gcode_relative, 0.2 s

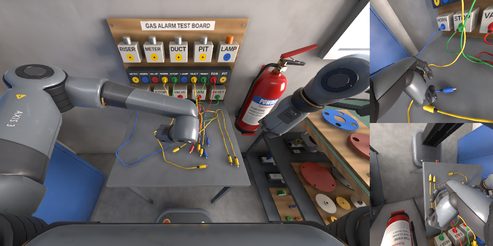R 407 -308 955, 63 -29 -72, -44 63 -64, 6, tips 17 30 108, 25 63 109, 6 44 75, -13 40 67. L 448 63 805, 24 -11 -96, -38 -93 2, 6, tips 17 -30 108, 25 -62 109, 6 -44 75, -13 -40 67. Base. Head 0 50. Camera 127 -1 1285, 65 0 -76, 0 -100 0

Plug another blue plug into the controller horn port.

T2 G91 G1 X1.9 Y-2.1 Z-9.7 A0.7 B-0.4 C-0.8 S6.2
